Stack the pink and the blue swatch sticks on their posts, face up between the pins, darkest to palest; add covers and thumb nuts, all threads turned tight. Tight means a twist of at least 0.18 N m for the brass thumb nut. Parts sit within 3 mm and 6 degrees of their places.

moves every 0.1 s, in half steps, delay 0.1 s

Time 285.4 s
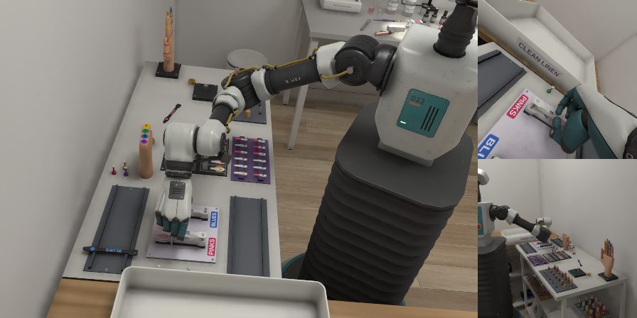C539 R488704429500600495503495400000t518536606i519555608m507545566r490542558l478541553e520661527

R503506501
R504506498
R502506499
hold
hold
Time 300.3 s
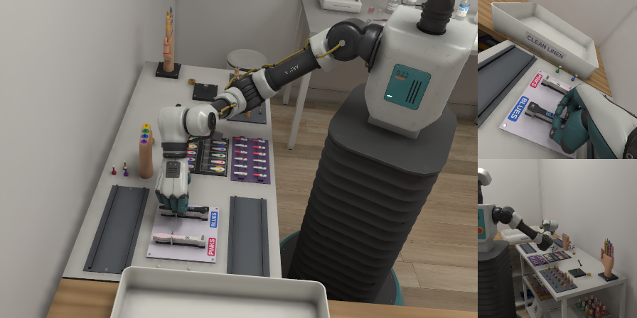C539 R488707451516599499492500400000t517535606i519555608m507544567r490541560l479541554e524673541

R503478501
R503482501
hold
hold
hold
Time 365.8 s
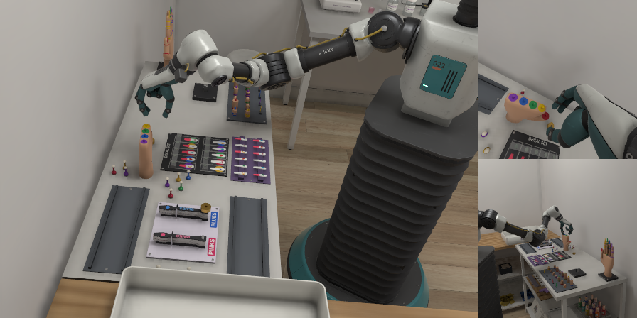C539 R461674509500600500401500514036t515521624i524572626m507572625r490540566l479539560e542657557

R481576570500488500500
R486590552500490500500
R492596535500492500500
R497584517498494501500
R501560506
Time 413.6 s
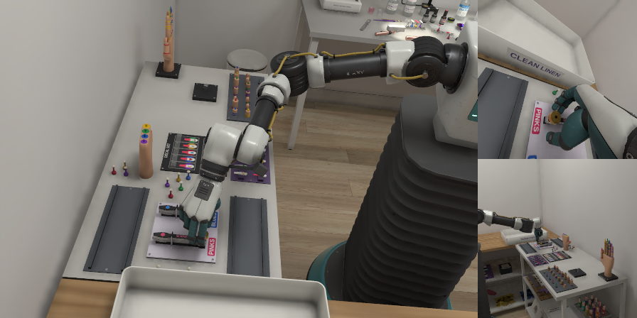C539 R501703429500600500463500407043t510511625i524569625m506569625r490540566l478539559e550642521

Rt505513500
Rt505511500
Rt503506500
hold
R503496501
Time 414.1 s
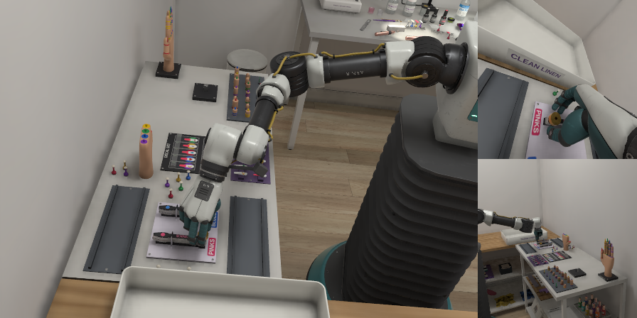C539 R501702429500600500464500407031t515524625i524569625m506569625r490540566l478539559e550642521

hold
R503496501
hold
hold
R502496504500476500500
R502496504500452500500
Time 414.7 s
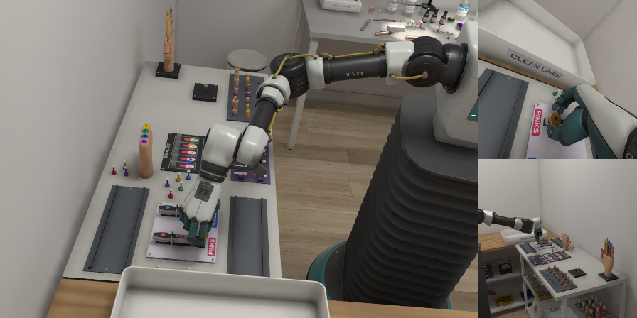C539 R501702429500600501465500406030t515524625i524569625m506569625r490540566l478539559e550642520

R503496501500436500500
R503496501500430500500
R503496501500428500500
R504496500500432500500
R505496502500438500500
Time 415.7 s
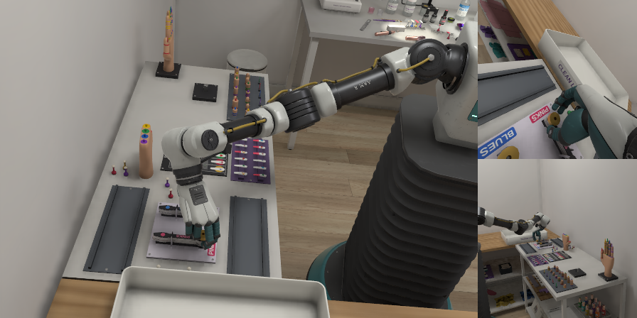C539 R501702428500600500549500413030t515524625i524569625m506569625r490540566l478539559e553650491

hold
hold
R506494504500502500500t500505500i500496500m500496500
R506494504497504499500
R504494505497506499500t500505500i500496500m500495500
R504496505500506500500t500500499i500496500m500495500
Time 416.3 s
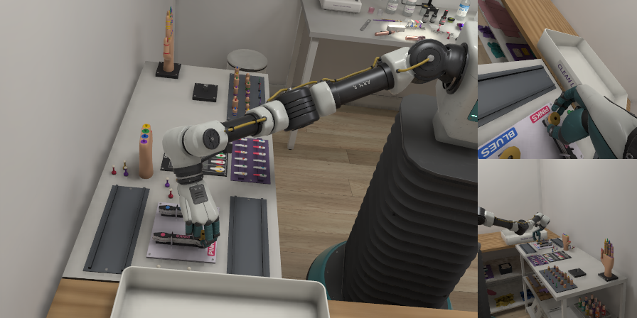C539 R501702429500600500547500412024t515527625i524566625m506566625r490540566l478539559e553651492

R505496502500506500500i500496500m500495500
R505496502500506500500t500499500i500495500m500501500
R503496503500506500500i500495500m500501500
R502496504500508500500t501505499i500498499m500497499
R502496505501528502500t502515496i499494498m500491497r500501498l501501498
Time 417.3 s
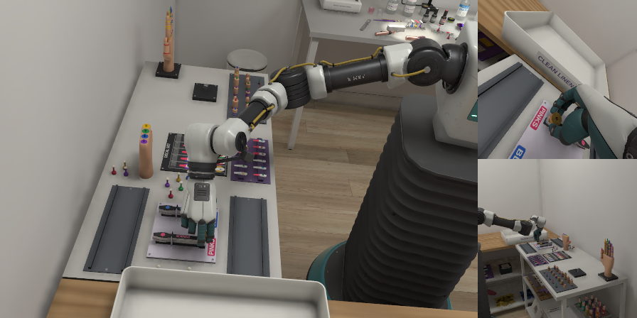C539 R501702429500600500506500400018t513529624i524561625m506564626r490540562l479540556e550647513

R504496498498564501500t506526490i498489496m499483492r500500497l500500498
R505494498498558501500t508527490i497488496m499482492l500501498
R504494498498538501500t510528489r500501497l500501498
Rt508527489i498491496l500501498
R499494503
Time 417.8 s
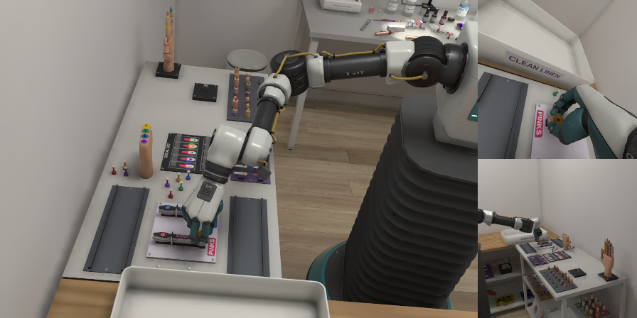C539 R502702428500600500458500409010t520534623i522555624m504563626r490541558l478541553e550642521

Rt496521491i499491496m501482492r500501499l500501499
Rt494512495l500501499
R498494510500498500500t496507498i499494498m501486494
R496494511500494500500t493495502i500502500m500495497r500500503l501498502
R494496511502492499500t491481505i501512502m500505499r500498508l501498506
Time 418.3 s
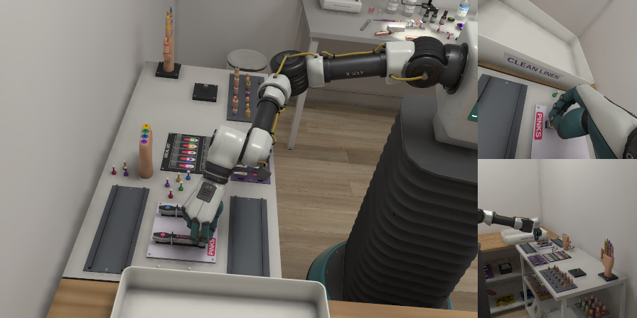C539 R502702427500600499458499409000t526548618i523554623m506561625r490542557l478542551e550641521

R494496511503492501500t490477506i501514502m500508500l501498507
R496496511503492501500t489474506i501513502m501509500l500499505
Rt487472506i500506501m501505501r500500502
Rt485471504r500500502l500500502
R500502504t490487501
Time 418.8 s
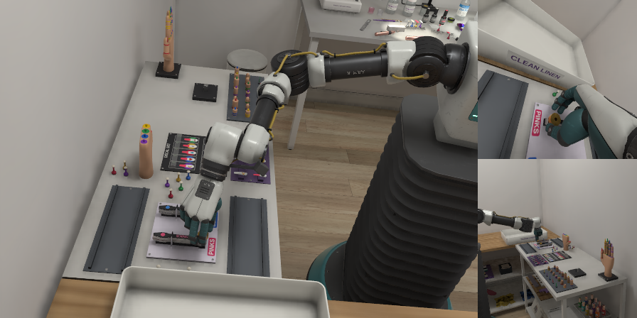C539 R501702429500600500464500407033t516522624i524570626m507570625r490540565l479539558e549641521

Rt499503500
Rt503509500
Rt504509500
hold
R503496503
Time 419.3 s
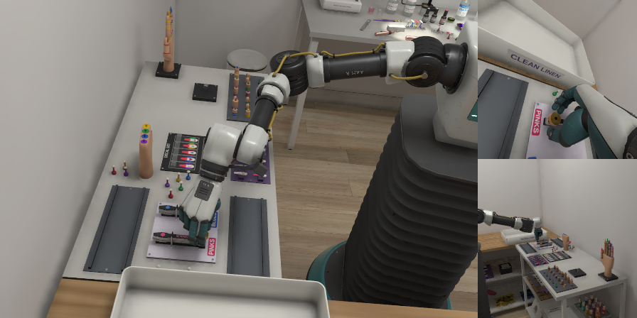C539 R501702429500600500464500407033t514522625i524570626m507570626r490540566l479539560e549641521

Rt501501500
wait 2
R503496501500476500500t500501500i500499500m500499500
R503496501500452500500
R503494501500436500500
R503494503500430500500
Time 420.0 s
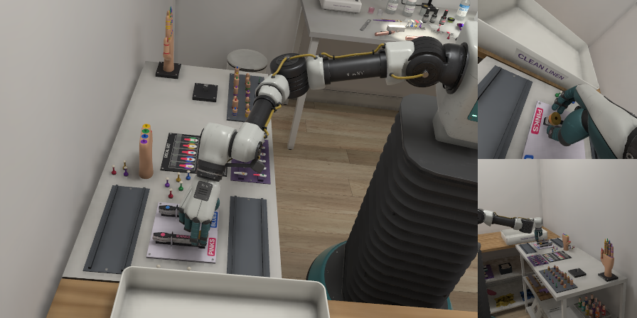C539 R501702429500600500479500402029t515524625i524569626m507569626r490540566l479539560e550643519

R503496503498428501500
R504496500498432501500
R503496501501438502500
R505496502501448502500
R507496501500470500500
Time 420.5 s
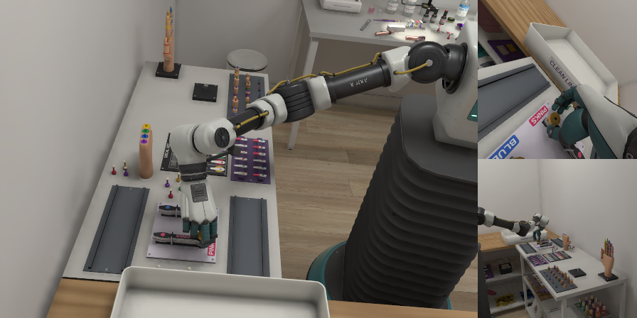C539 R501702429500600500536499407029t515525625i524569626m507569626r490540566l479539560e552651499

hold
R502494505501498502500
hold
hold
hold
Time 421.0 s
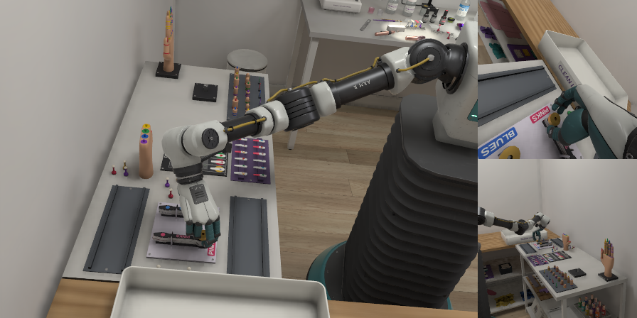C539 R501702429500600500549500413029t515525625i524569626m507569626r490540566l479539560e553650492

hold
hold
R502496505
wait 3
R505494502500504500500t500506500i500494500m500494500
hold
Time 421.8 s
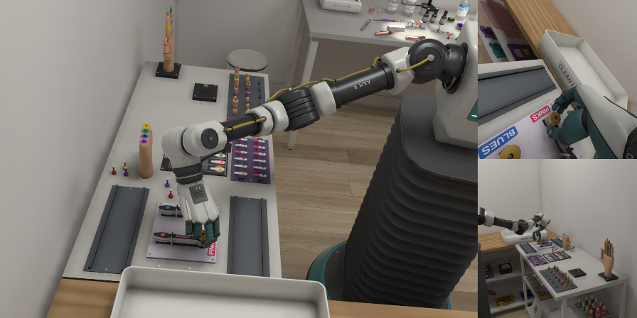C539 R501702429500600500549500413029t515525625i524569626m507569626r490540566l479539560e553650492

R503494503500506500500t500506500i500494500m500494500
R505496502500506500500t500500499i500494500m500499500
R505496502500506500500t501508498i500496499m499496498
R505496502500504500500t502520494i499492497m499491496r500500497l500500498
R503496503500504500500t504531489i498487495m499486494
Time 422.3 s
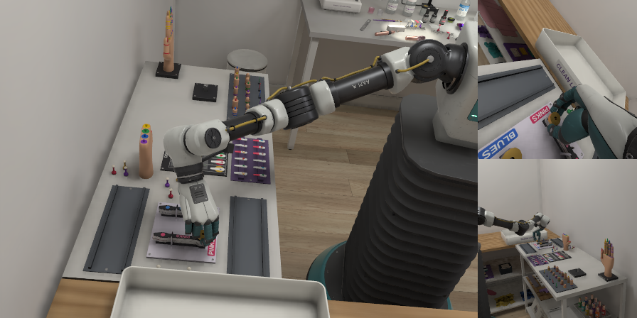C539 R501702429500600500545500411020t515527625i524562626m507564626r490540566l479539560e553651494

R503494503501510502500t504532487i497486495m499486494r500500497l501500497
R503494503501530502500t504532487i497485495m499485494r500500497
R503494503501548502500i497485494r500500497l501501498
R505494502498560501500t506531487m500485493r500500497l500500498
R504494500498562501500m500484492r500500497l500500498
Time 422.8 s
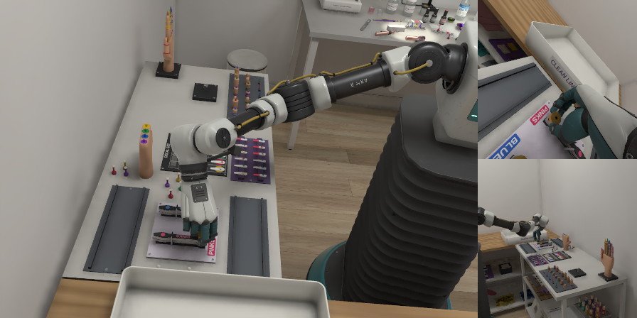C539 R501702429500600501527501404016t511531624i524561625m505563626r490540562l479540556e552651504

R504494500498562501500
R504494500500560500500t513531487m500482492r500501497l500501498
R506494499500548500500t516530487m500483492l500501498
R506494499500532500500
R506494499498524501500t518531487r499501499l500501498
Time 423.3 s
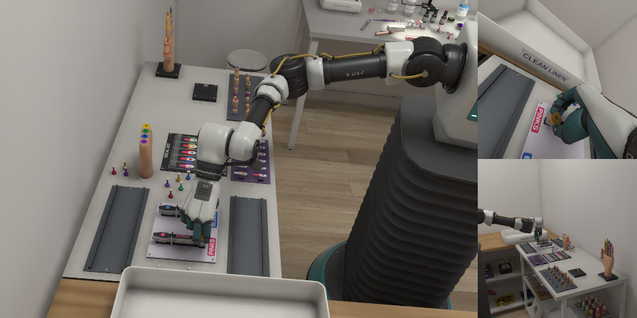C539 R501702429500600501477501403015t506532623i525560625m507563625r491540558l479541553e549642519

R504494500498522501500
R504494500499522498500
R504494498500520500500t517532487m498482492r500502499
R504494498500514500500
R503496503500496500500
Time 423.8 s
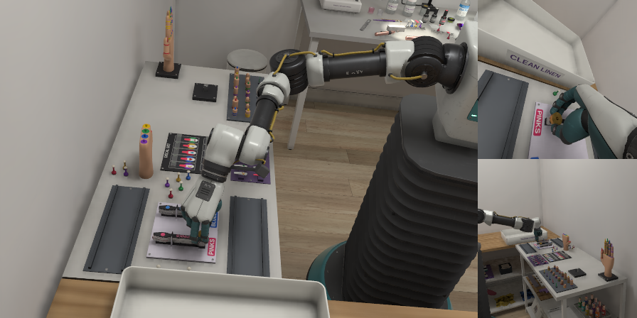C539 R502702429500600500460500408015t508531624i524558624m506564626r490542557l478542551e549641521

Rt497525489i498491497
Rt493514493m501484493
Ri498488496
Rt494514493m501485493
R499498512
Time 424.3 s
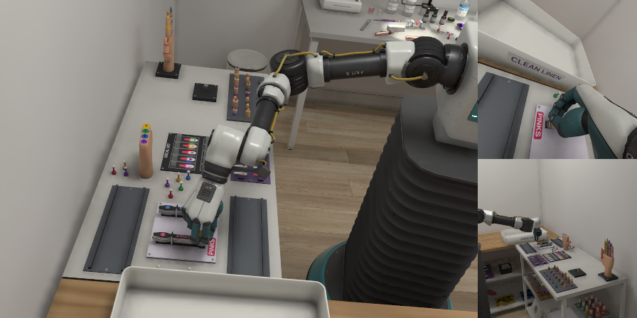C539 R502702427500600499462499407000t525548619i523557624m505561625r490543556l478542551e549641521

R494498516502498499500t495503499i499494498m500491496r500499502l500499501
R489498520502494499500t492487504i500505500m499501499r500498506l501498505
R489498520504492500500t490477505i501512501m500508500r500499506l501497506
R491498519503492501500t489473506i501511501m500508500r500499504l501499506
R492500517503494501500t487468506m500507500r500500502l500500504
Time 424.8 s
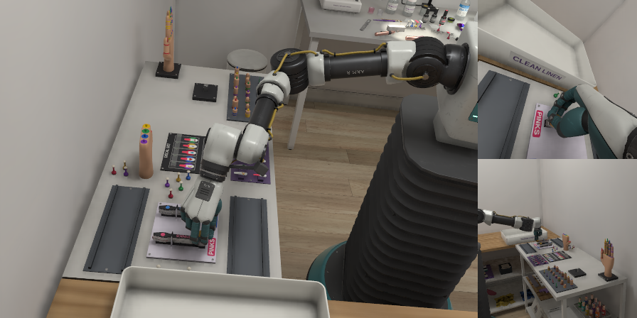C539 R502702428501600499466500406000t528548619i523562625m506564625r490541561l479539555e549640521

Rt485469504m500502500r500500502
Rt491489500r500500502
Rt498503500r500500502
Rt502509500
Rr500499501
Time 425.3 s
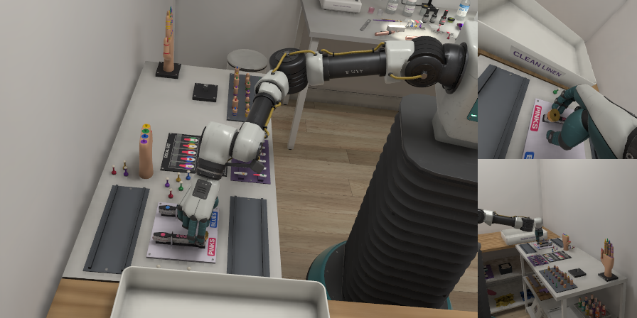C539 R500702430500600501468501405036t513519624i524570626m506570625r490541565l479539559e549640521

R503496503500496500500t502502500i500499500r500499501
R503496501500474500500t501505499i499497499m500497499
R504496498500452500500t501509498i499495499m500495499r500500498l500500498
R505494496500440500500t501511498i499493499m500494499r500500497l501500497
R506494495498438501500t500498501i501500500m500502501r500500501l500500501
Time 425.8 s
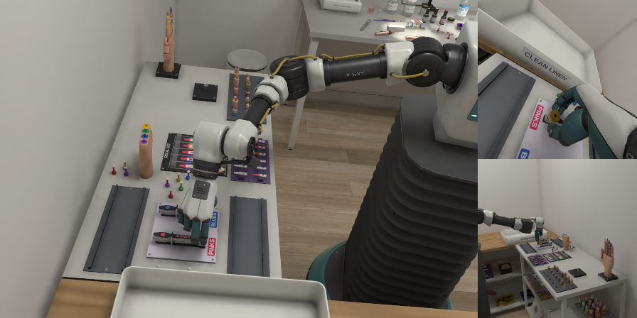C539 R500702430500600501489501401023t516529623i523568625m506566624r490540565l479539558e550643518

R505494498498438501500t499494501m500504501l500500502
R504496500500440500500t499494501i500503500r500500502
R503496501501440502500t499497500
R505496502501448502500t500499500
R507496501500470500500t500501500
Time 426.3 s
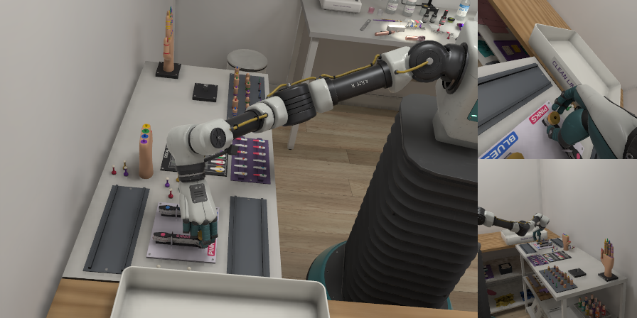C539 R500702429500600500541500409030t515524624i524569625m506569625r490540566l479539559e552651498

hold
hold
hold
hold
R503494503
Rt500505500i500496500m500495500
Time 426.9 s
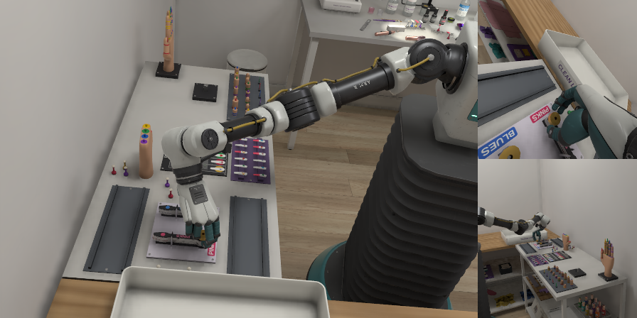C539 R501702429500600500549500413029t515525624i523569625m506569625r490540566l479539559e553650491

R504494505501502502500
R504494505501504502500i500496500m500495500
R503494503500506500500t500499500i500496500m500495500
R503496503500506500500i500496500m500495500
R503496503500506500500i500495500m500500499
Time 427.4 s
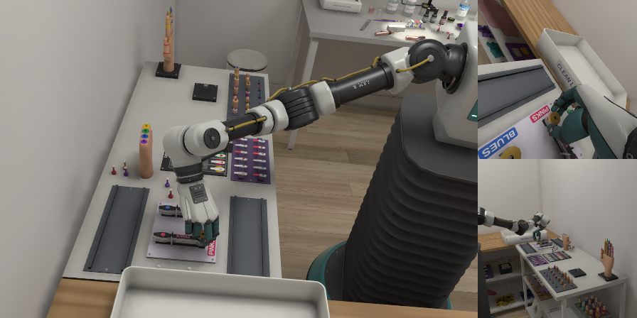C539 R501702429500600500546500411021t515527625i524564625m506563626r490540566l479539559e553651493

R503496503500506500500t501510498i500497499m500496498
R504496505500506500500t502522494i499492497m499490496r500500497l500500498
R502496504499514503500t502526491i498489496m499487495l501500497
R502496504499534503500t502521493i498490496m499489495r500500497
R503494503500552500500t503523492i498489496m500488495r500500497l501501497
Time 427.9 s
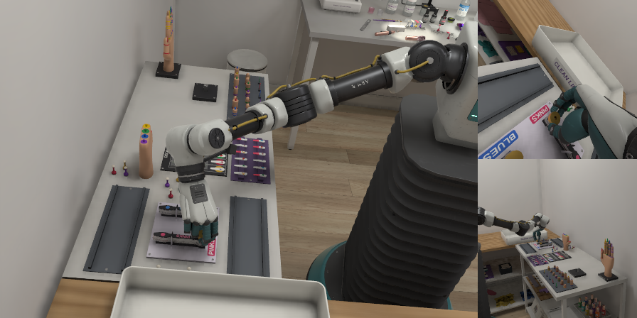C539 R501702429499600500538501407017t514530624i524562625m506562625r490540563l479539557e553651497

R505494502500560500500t504525491i498487496m500486494r500500497
R505496502498564501500t507528489i497486495m499483492r500500497l500500498
R505496502498564501500t510529488m498482491r500500497l500500498
R504494500498558501500t513529488l500500498
R506494499500542500500t514528489i497486494m500483492r500501498l500501498
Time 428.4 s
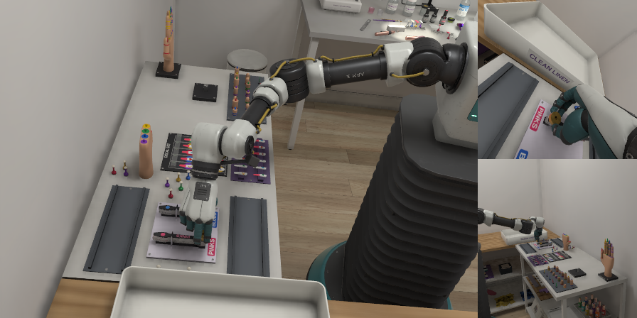C539 R501702429500600501486501401015t507532623i524561625m505562625r491540559l479540554e550644517

R508494499500528500500
R506494499500522500500t516529488i497486495r499501499l500501498
R506494499498522501500
R507494501498522501500t516530488i498488496r499501499l500501499
R507494501498520501500
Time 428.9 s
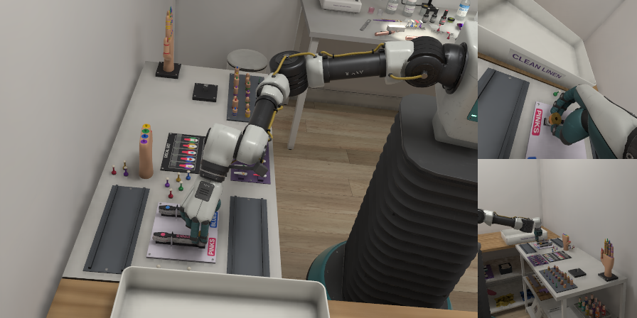C539 R501702429499600500464500407016t509530624i523560625m507563625r490541557l478541551e549641521

hold
Rt517531487m498481491r500502499
hold
R503496503500500500500
Rt518531487i497488495
hold
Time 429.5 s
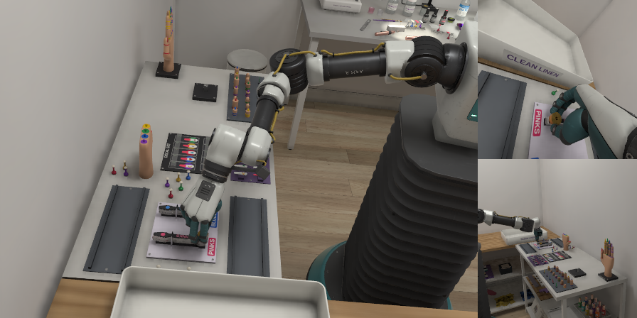C539 R501702429499600500458500409016t509530624i524559625m507563626r490543556l478542551e549640522

Rt519531486
Rt507528488m498480490
Rt497502499i499495498m499488494
R499494512502496499500t497490505i500500501m501500500
R495494513502492499500t497485505i501504501m501505501
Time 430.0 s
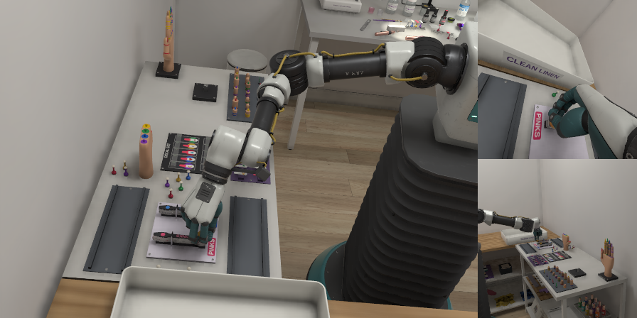C539 R501702427499600499459499409000t528550617i523555623m506560624r490543556l478542551e549641521

R495496513502492499500t497484505i501505500m501506500
R496498511503492501500t495481505i501508500m500508500r500499501l500500501
Rt490476506i500509501r500498503l501498503
Rt489477505i500509501m500503500r500497504l500499503
Rt487483503i499507501r500499506l501498505
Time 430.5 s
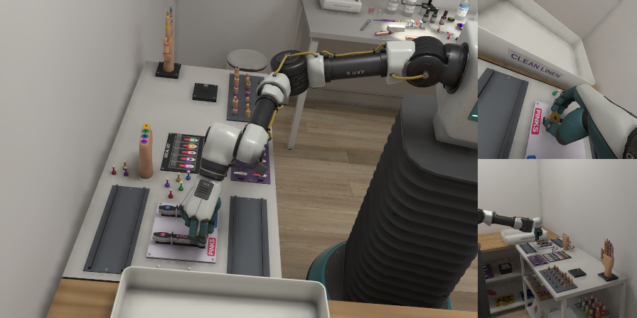C539 R501702429500600501464501407026t523528623i524567625m507570625r490542558l478541553e549641521

Rt493498501i500502501l500499503
Rt497505500i500499500m499500500r500500503
Ri500498500r500500502l500500502
R502496504500492500500t501505499m500499500r500499503l501500503
R502496504500470500500t500502500i500499500r500500502l501500502
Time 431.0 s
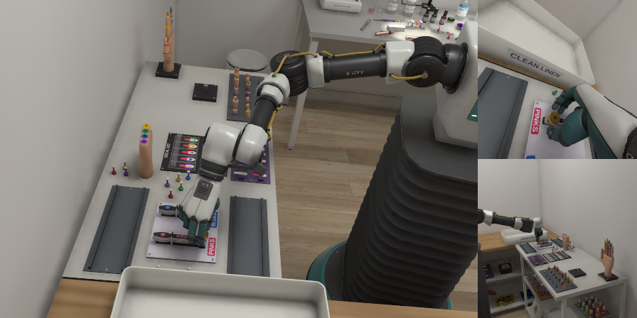C539 R500702429500600501465501406031t515523625i524570625m506570625r490541564l478539557e549641521

R502496504500450500500t500501500r500500502l501500501
R501496502500438500500l500500501
R503496501500430500500
R504496500500428500500
R505496502500434500500
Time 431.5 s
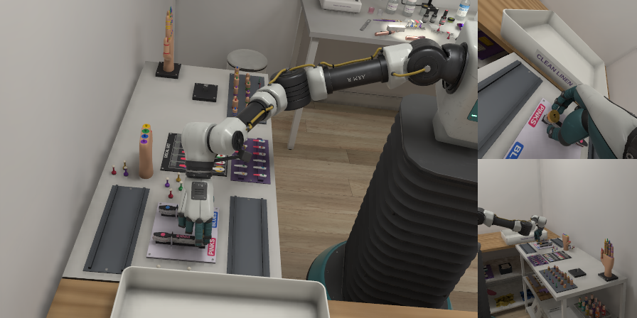C539 R500702429500600501512501401029t515525625i524569625m507569625r490540566l478539560e551648512

R503496503500438500500
R505496502500454500500
R507494501
R504494505501494502500
hold
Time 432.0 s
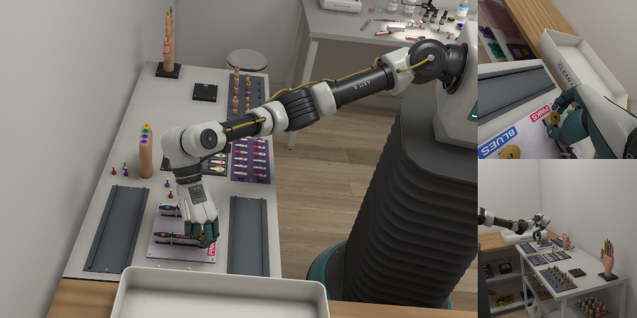C539 R500702429500600500548500412029t515525625i524569625m507569625r490540566l478539560e553650491

hold
R507496501500504500500t500505500i500495500m500495500
R509496500
R507494501500506500500t500505500i500495500m500495500
R505494502500506500500t500502500i500495500m500495500
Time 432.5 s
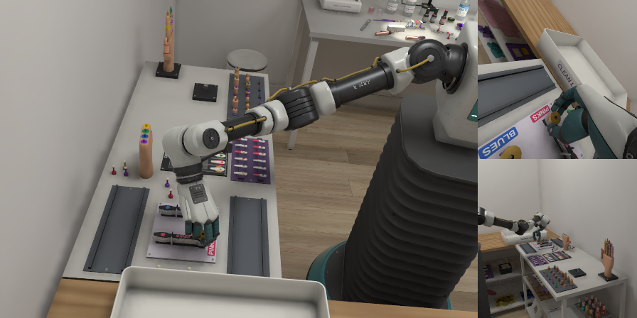C539 R501702429500600500547500412022t515528625i524565625m507565625r490540566l478539560e553651493

R503496503499506503500t500500499i500495500m499500500
R503496503501506502500t501507498i499498499m499497499r500500499
R503496503500506500500t502520494i498493497m499492496r500500497l501500498
R503496503500510500500t503524492i498491496m500489495
R502494504498528501500i498490497m500490496r500500497l501500497
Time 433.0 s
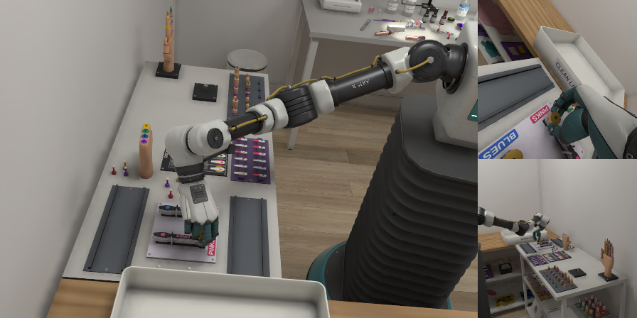C539 R501702429500600501542501409018t515529624i524563625m506563625r490540565l479539559e553651496

R503494503498548501500r500500497
R503494503500560500500t504524491i498488496m499489495r500500497l501500497
R505494502500560500500t506526490i498487495m499486493r500500497
R504494500498546501500t509529489i498486495m499483493r500500497l500500498
R504494500498530501500t512529488i497487495m499483492l500500498
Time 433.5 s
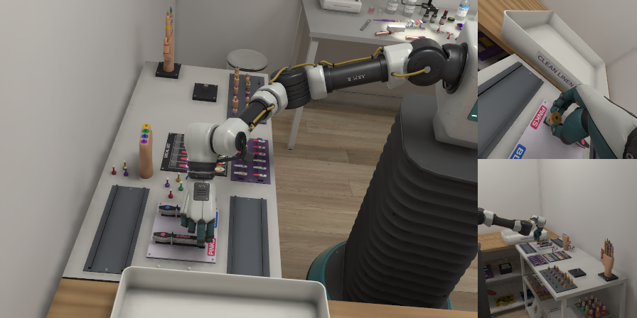C539 R501702429500600501501501400016t508531623i525561625m506564625r490540560l479539555e551647513

R504494500500524500500t514529489r500501497l500500498
R504494500500522500500t514529488m500484493l500501498
R504494500501522502500
R503494501501524502500
R504494500500538500500r499501499l500501499
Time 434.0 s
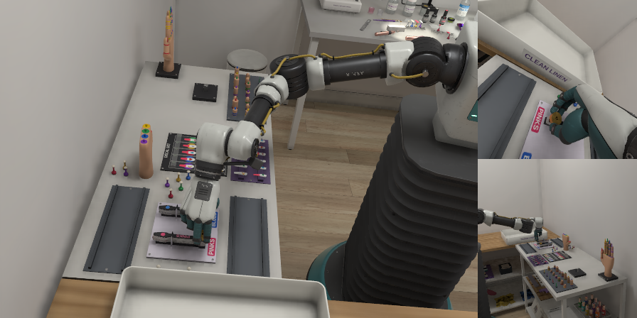C539 R501702429500600501481501402016t512531624i524560624m506564625r490541557l479540552e550643519

R504494498498548501500
R504494498498536501500t512530488r500501499l500501499
Rt515530488m499483492r500502499
hold
Rt517531487
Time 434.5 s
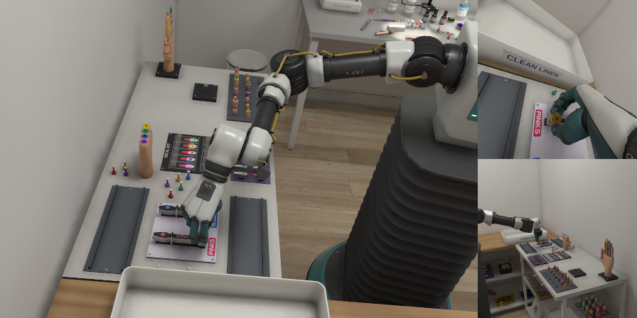C539 R502702429499600500457500409016t508530624i524559624m507564625r490543556l478542551e550641521

R503496501500500500500
hold
Rt506529488i498491497
Rt493513494i499492497m499485493
R502496510t492509496i499491497
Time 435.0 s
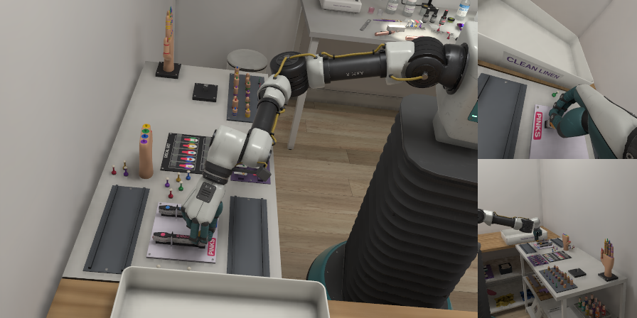C539 R502702427499600500458499409000t527551617i523556623m507560624r490543556l478542551e550642521

R501496513t493507497i499491497m499488495
R498496519502496499500t494496502i499498499m499495497r500499502l501499503
R495496522502492499500t491480506i500507501m499504500r500498506
R494498520503490501500t490473507i501511501m500508500r500498509l501498507
R495498518503492501500t489469508m500508501r500498507l500499504
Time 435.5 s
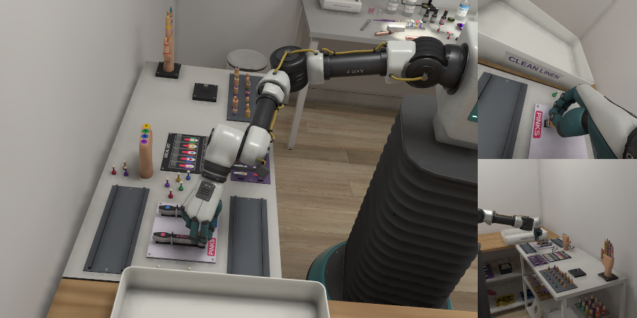C539 R502702428500600499461499408000t528550617i523561625m506564625r490541560l479541554e549638522

Rt487467508r500499505
Rt485464507i500502500m500502500r500500502l500500502
Rt483460507r500500501
Rt487485500
Rt499506500l500500501
